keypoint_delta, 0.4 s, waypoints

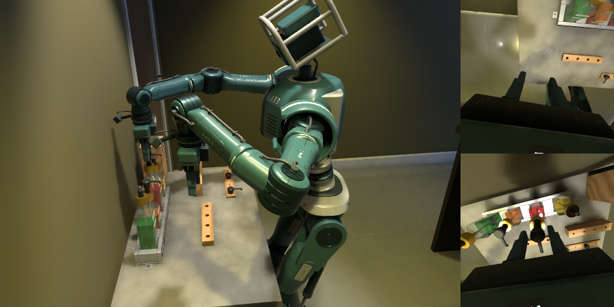R -306 554 1125, 0 100 1, -8 -1 100, 40. L -110 490 807, 0 100 0, 8 0 100, 46. Base. Camera 821, -2 45 90, 100 3 0

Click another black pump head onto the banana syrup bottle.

R507454507501499493500499505 B500500500
